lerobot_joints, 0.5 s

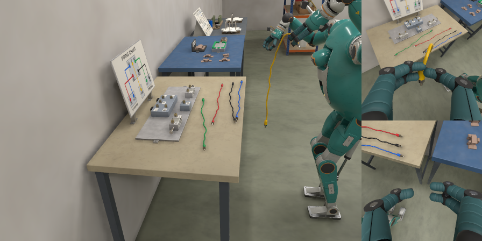R joints 19 64 20 128 72 -93 104, 428 -360 1024, 55 19 -81, 34 -94 1, 28, tips 0 -23 130, 12 22 131, -12 22 131. L joints 11 102 47 70 117 -103 59, 378 539 1303, 57 -39 -72, -57 -82 -1, 0, tips 0 11 129, 12 -1 131, -12 -11 131. Torso joints 473. Base. Camera 540 1715 1604, 22 -85 -48, -98 -21 -8
{"right_j1.pos": 18.8, "right_j2.pos": 63.6, "right_j3.pos": 19.8, "right_j4.pos": 128.0, "right_j5.pos": 72.5, "right_j6.pos": -92.9, "right_j7.pos": 104.5, "right_grip.pos": 22, "right_thumb_x.pos": 0.0, "right_thumb_y.pos": -23.1, "right_thumb_z.pos": 129.6, "right_index_x.pos": 11.5, "right_index_y.pos": 22.4, "right_index_z.pos": 130.7, "right_middle_x.pos": -11.5, "right_middle_y.pos": 22.0, "right_middle_z.pos": 130.6, "left_j1.pos": 11.2, "left_j2.pos": 101.5, "left_j3.pos": 47.4, "left_j4.pos": 70.2, "left_j5.pos": 116.7, "left_j6.pos": -103.4, "left_j7.pos": 58.6, "left_grip.pos": 0, "left_thumb_x.pos": 0.0, "left_thumb_y.pos": 11.4, "left_thumb_z.pos": 129.4, "left_index_x.pos": 11.5, "left_index_y.pos": -0.9, "left_index_z.pos": 131.2, "left_middle_x.pos": -11.5, "left_middle_y.pos": -11.3, "left_middle_z.pos": 131.1, "t1.pos": 472.8, "forward.pos": 0.0, "left.pos": 0.0, "turn_left.pos": 0.0}

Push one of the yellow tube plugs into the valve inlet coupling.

{"right_j1.pos": 18.8, "right_j2.pos": 63.6, "right_j3.pos": 19.8, "right_j4.pos": 128.0, "right_j5.pos": 72.5, "right_j6.pos": -92.9, "right_j7.pos": 104.5, "right_grip.pos": 22, "right_thumb_x.pos": 0.0, "right_thumb_y.pos": -23.6, "right_thumb_z.pos": 129.7, "right_index_x.pos": 11.5, "right_index_y.pos": 22.7, "right_index_z.pos": 130.4, "right_middle_x.pos": -11.5, "right_middle_y.pos": 22.7, "right_middle_z.pos": 130.4, "left_j1.pos": 11.7, "left_j2.pos": 105.8, "left_j3.pos": 45.6, "left_j4.pos": 64.5, "left_j5.pos": 117.9, "left_j6.pos": -102.3, "left_j7.pos": 58.4, "left_grip.pos": 0, "left_thumb_x.pos": 0.0, "left_thumb_y.pos": -10.4, "left_thumb_z.pos": 113.0, "left_index_x.pos": 11.5, "left_index_y.pos": 16.6, "left_index_z.pos": 117.6, "left_middle_x.pos": -11.5, "left_middle_y.pos": 8.8, "left_middle_z.pos": 118.8, "t1.pos": 472.8, "forward.pos": 0.2, "left.pos": 0.1, "turn_left.pos": 0.0}
